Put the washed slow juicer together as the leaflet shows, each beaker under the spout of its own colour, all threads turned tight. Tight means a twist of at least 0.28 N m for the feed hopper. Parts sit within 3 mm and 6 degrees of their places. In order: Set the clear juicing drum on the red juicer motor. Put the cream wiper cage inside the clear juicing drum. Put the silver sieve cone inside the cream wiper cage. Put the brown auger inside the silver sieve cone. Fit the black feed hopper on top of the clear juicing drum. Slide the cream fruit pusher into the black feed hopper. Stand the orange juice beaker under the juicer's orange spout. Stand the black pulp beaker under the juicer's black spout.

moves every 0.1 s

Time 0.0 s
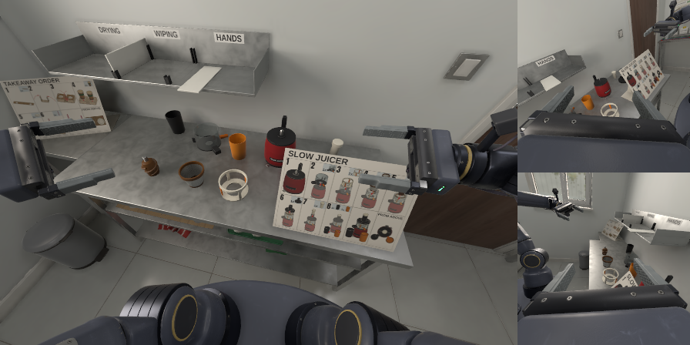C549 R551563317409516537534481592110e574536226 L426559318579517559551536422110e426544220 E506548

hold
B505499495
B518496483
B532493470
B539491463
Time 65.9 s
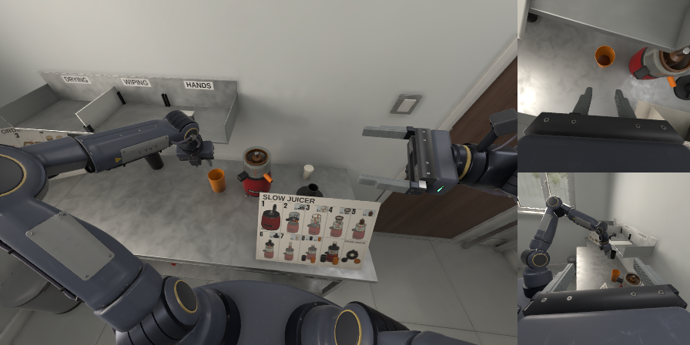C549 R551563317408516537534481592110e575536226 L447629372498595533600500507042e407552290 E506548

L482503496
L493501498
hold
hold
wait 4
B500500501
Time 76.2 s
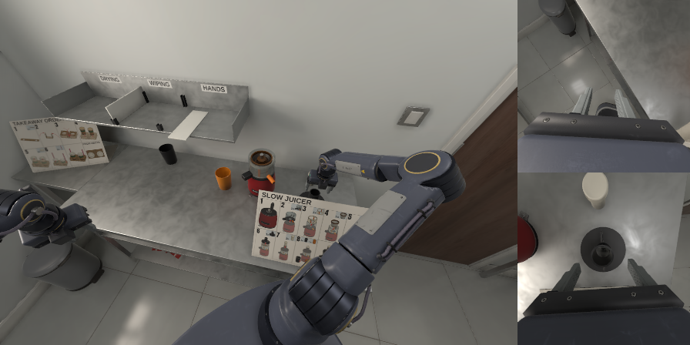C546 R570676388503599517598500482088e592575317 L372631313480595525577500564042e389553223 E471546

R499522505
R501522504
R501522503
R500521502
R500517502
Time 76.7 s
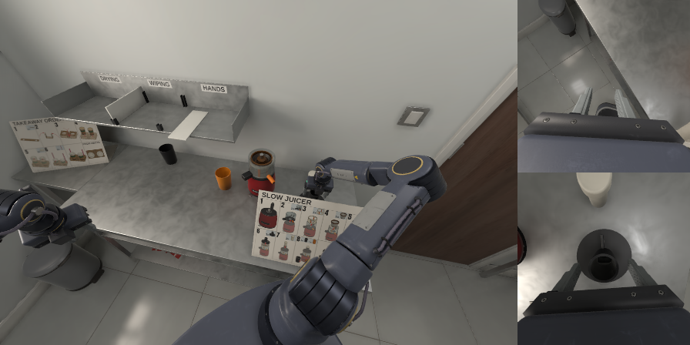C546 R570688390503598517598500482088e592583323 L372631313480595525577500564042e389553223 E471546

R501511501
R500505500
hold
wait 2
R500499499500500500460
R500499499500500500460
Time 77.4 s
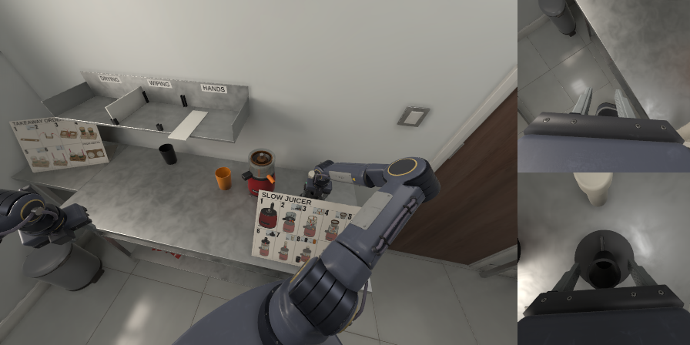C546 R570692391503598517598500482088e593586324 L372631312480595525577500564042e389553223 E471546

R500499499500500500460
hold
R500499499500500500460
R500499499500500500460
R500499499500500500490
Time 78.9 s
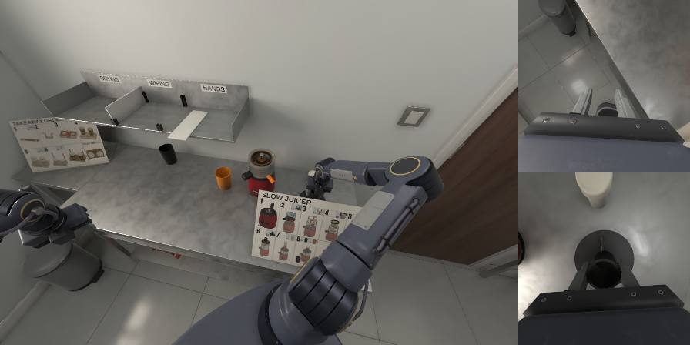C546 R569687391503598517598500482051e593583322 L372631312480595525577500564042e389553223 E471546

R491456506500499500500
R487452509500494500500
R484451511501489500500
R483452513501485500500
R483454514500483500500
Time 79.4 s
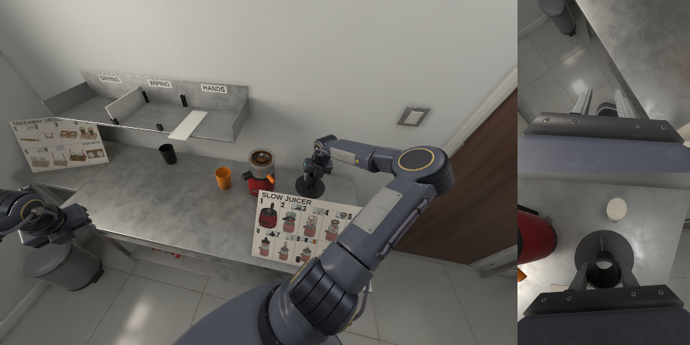C546 R562662397501598518600500497051e589573319 L372631312480595525577500564042e389553223 E471546

R482455515500482500500
R479453516500482500500
R478455516500483500500
R476458516500483500500
R474461517501483500500
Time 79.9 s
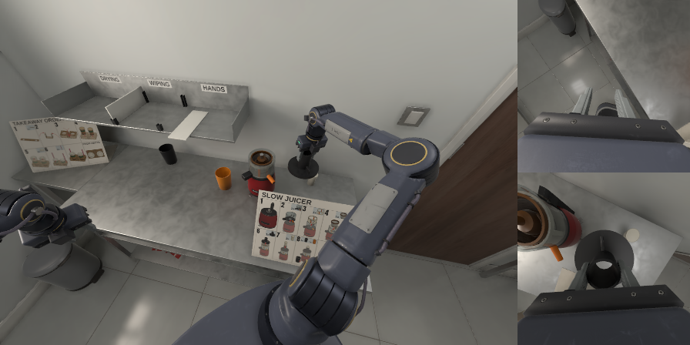C546 R551637406495598516595500530051e583571324 L372631312480595525577500564042e389553223 E471546

R474464517501484500500
R478472513500487500500
R483481508500491500500
R491491504
R498496500501499500500
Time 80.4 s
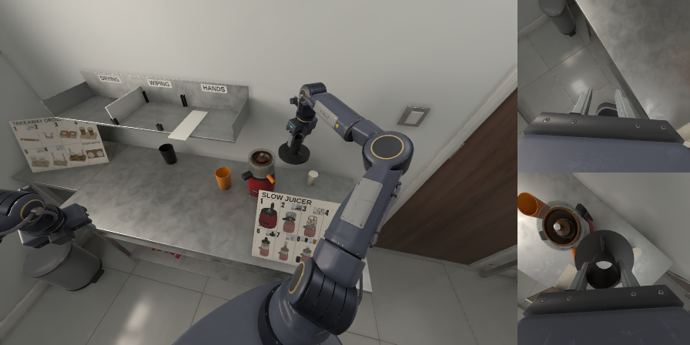C546 R540625413491598515587500550051e575572331 L372631312480595525577500564042e389553223 E471546

hold
hold
R489496501500496500500
R478492502500491500500
R467490503500487500500
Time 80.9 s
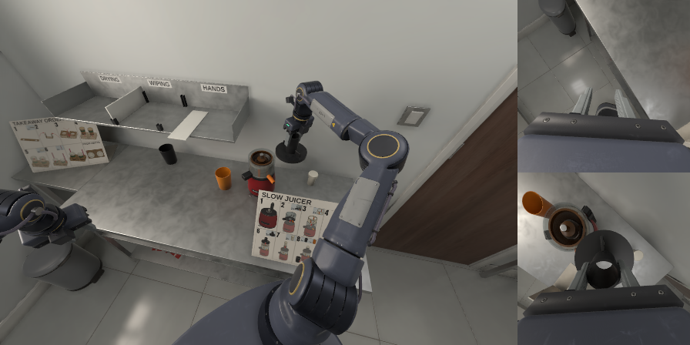C546 R536624413490598515583500555051e572573333 L372631312480595525577500564042e389553223 E471546

R459489504500485500500
R455490505500483500500
R455493505500483500500
R457501504500484500500
R462509504501484500500
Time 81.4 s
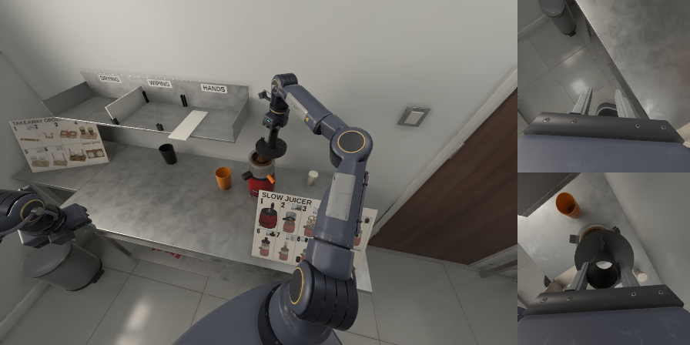C546 R512621416486599510562501578051e557577343 L372631312480595525577500564042e389553223 E471546

R473515503501487500500
R486515501500491501500
R496509499
hold
hold
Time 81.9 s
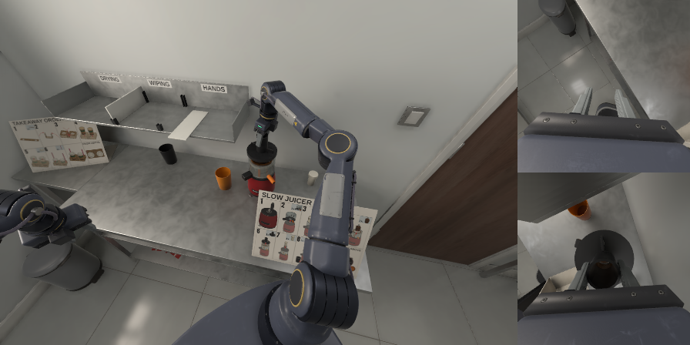C546 R504627418484598508550501586051e553581346 L372631312480595525577500564042e389553222 E471546

hold
R500499499
R500501499500500499500
R501503499
R501504499
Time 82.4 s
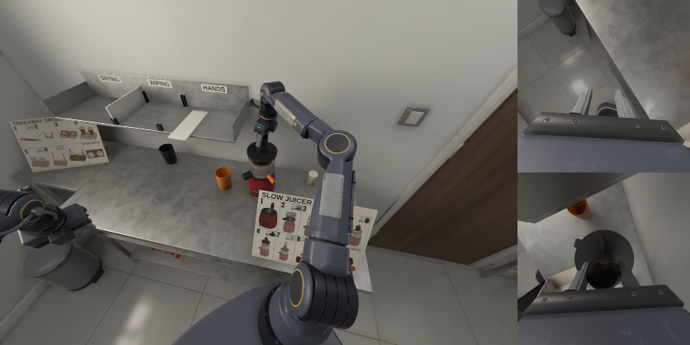C546 R504628418485599508550500586051e553582346 L372631312480595525577500564042e389553222 E471546

R501504499501500500500
R501504498
R501504498
R500504499
R500504499
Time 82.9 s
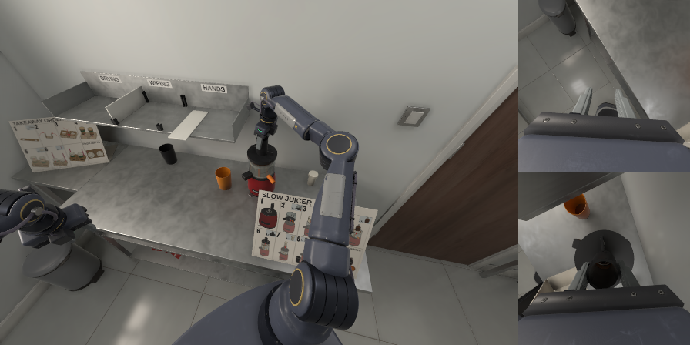C546 R504631418485598509550500586051e554582346 L372631312480595525577500564042e389553222 E471546

R500503499
R500503499
R500504498
R501505498
R501504499
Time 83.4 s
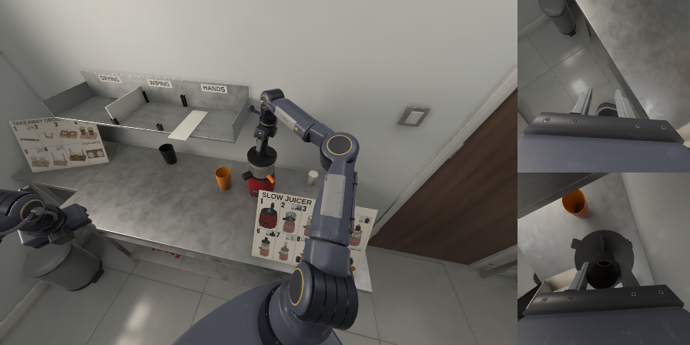C546 R504634418485598509550500586051e555583346 L372631312480595525577500564042e389553222 E471546

R500504499
R500504499
R501504499
R500504498
R500504498
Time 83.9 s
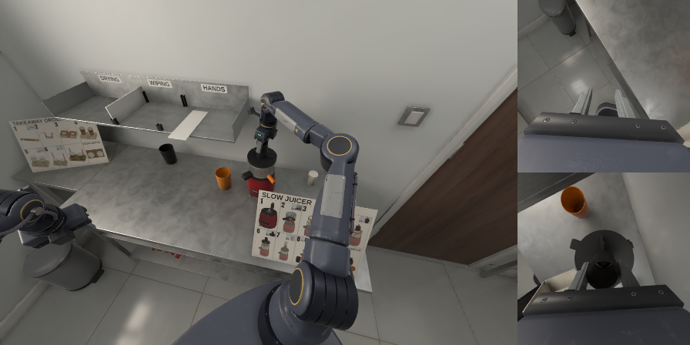C546 R504636418485598509551500586051e556584347 L372631312480595525577500564042e389553223 E471546

R500499499500500500500
hold
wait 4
R500499498501503500500
R500499498501508500500
R500499499500513500500
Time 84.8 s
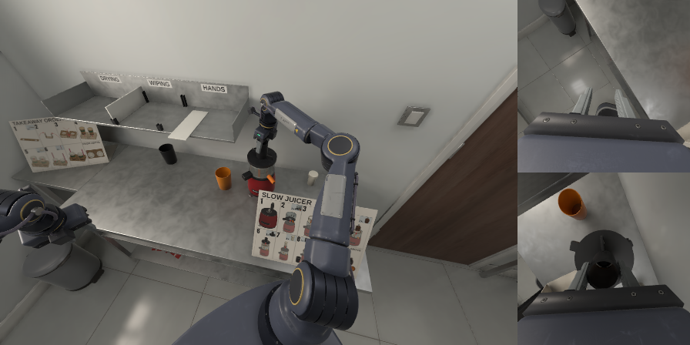C546 R504636418486598510558500582051e556584346 L372631312480595525577500564042e389553222 E471546

R500500499500516500500
R500499499501517500500
R500499499501518500500
R500499499500517500500
R500500499500517500500
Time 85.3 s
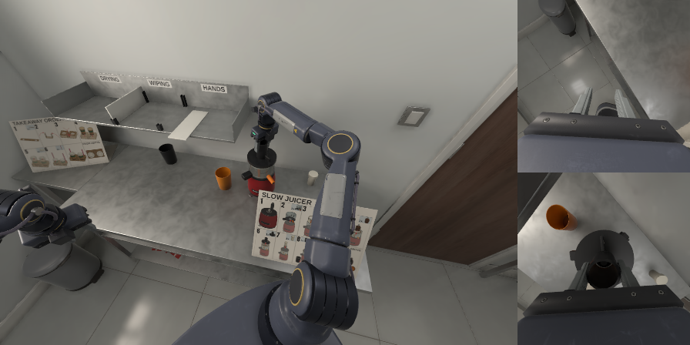C546 R504636418490598514581500558051e555581345 L372631312480595525577500564042e389553223 E471546

R501499499501517500500
R501499499501517500500
R501499499501518500500
R501499499501517500500
R501499499501517500500
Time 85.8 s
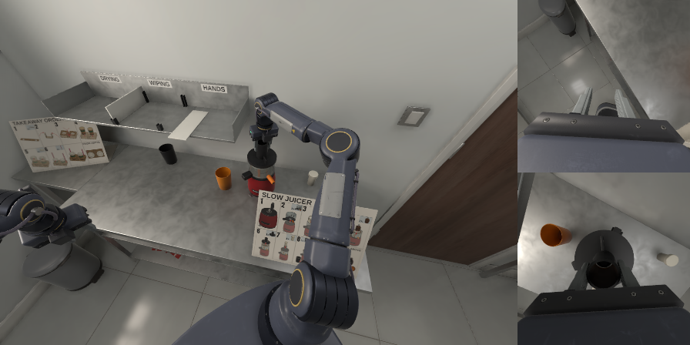C546 R505636418495598517596500528051e554579345 L372631312480595525577500564042e389553222 E471546

R501499499501518500500
R501499499501517500500
R501499499501517500500
R501500499501518500500
R501500499501518500500
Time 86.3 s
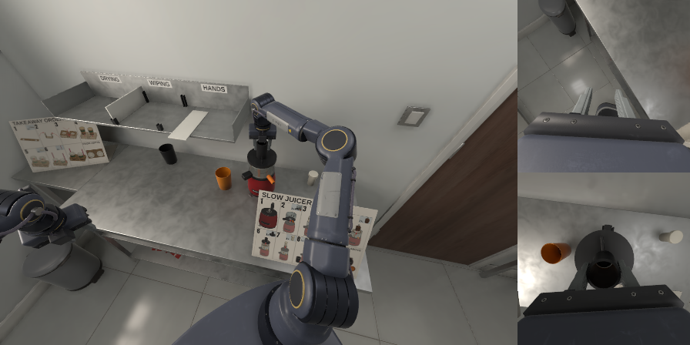C546 R505636418501598518600500495051e552577344 L372631312480595525577500564042e389553222 E471546

R501500499501518500500
R501500499501517500500
R501500499501517500500
R501500499501518500500
R501500499501517500500
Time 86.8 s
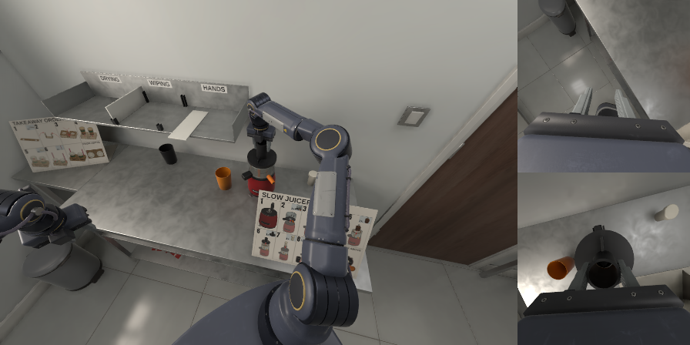C546 R505636418507598516593500462051e548577345 L372631312480595525577500564042e389553222 E471546

R501500499501516500500
R501500499501513500500
R501499499501508500500
R500499499501505500500
R500499499501504500500
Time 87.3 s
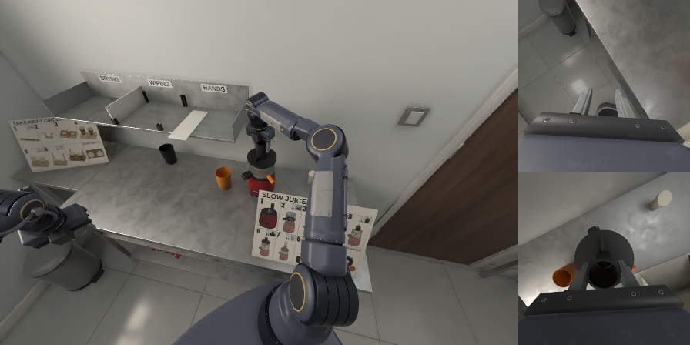C546 R505636418509598515585500447051e546577345 L372631312480595525577500564042e389553222 E471546

hold
hold
R501500499501501500525
hold
hold
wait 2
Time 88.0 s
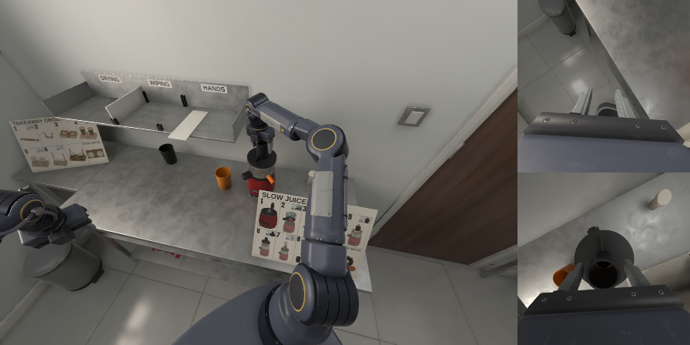C546 R505637418509598516585500447076e546577345 L372631312480595525577500564042e389553223 E471546

hold
R500497499
R500490497
R499482496
R497474495
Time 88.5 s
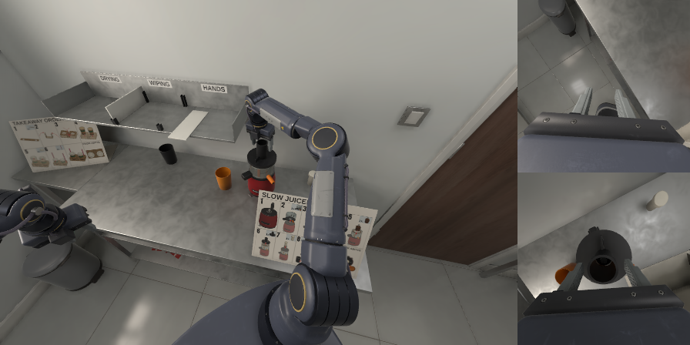C546 R505632417510598516584500447076e545575344 L372631312480595525577500564042e389553222 E471546

R497470494
R498474495
R499481496
R499489497
hold
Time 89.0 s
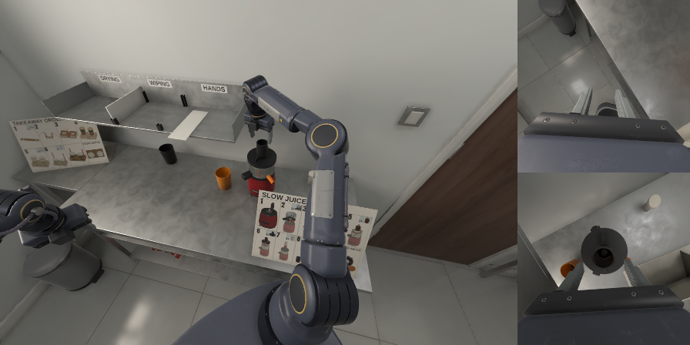C546 R504621416509598516585501447076e543571342 L372631312480595525577500564042e389553223 E471546

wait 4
R502500499
hold
hold
hold
R509492502500500500512
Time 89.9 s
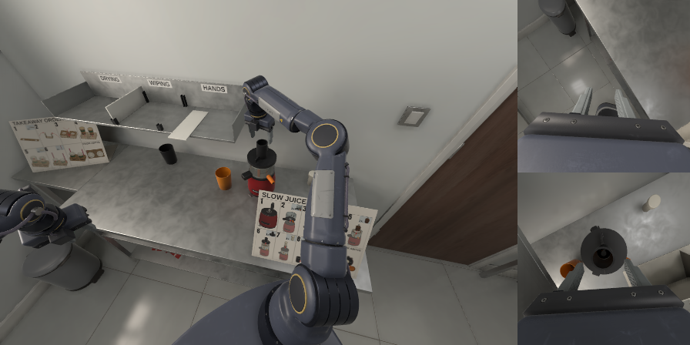C546 R504622416509598516585501447076e544571342 L372631312480595525577500564042e389553223 E471546

R520486506501499499500
R533486508502498499500
R542492509502497499500
R546504508503497498500
R547517506503497498500
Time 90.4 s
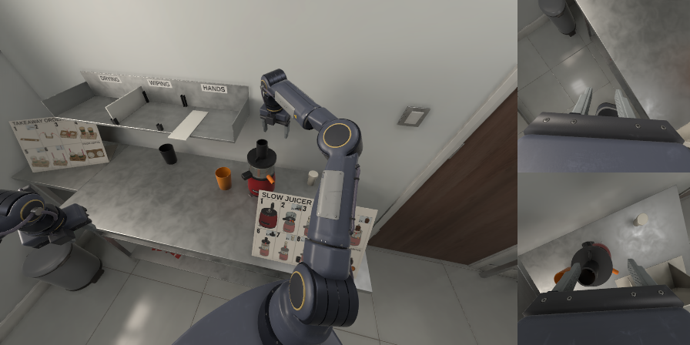C546 R522618420511598519587500450088e552569340 L372631312480595525577500564042e389553223 E471546

R545526503503497498500
R541530501503497499500
R539532500503497499500
R537534499502497499500
R536537498502497498500
